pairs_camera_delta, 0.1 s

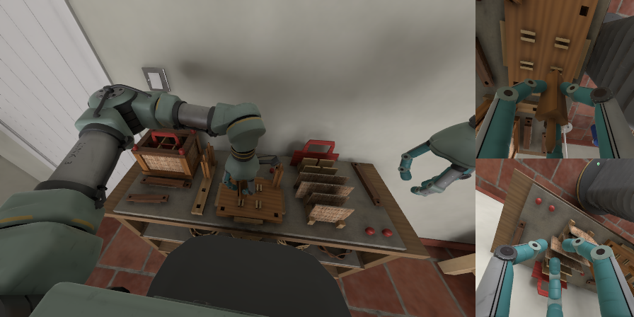R 418 56 367, 0 70 72, -99 -10 9, 26, tips 0 -21 146, 18 10 146, -18 10 146. L 13 90 508, 0 68 73, 55 61 -57, 24, tips 0 17 145, 19 -11 146, -18 -10 146. Base. Camera 568, 0 -70 -72

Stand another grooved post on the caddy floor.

R: position x=+0 y=+0 z=+0 grip=+1 thumb thumb_x=+0 thumb_y=+0 thumb_z=+0 index index_x=+0 index_y=+0 index_z=+0 middle middle_x=+0 middle_y=+0 middle_z=+0 | L: position x=+66 y=+18 z=-19 rotation rx=+1.0 ry=+15.3 rz=+15.8 grip=-15 thumb thumb_x=+0 thumb_y=-7 thumb_z=-3 index index_x=-15 index_y=+6 index_z=-6 middle middle_x=+15 middle_y=+6 middle_z=-6 | base forward=+0 left=+0 turn_left=+0.0
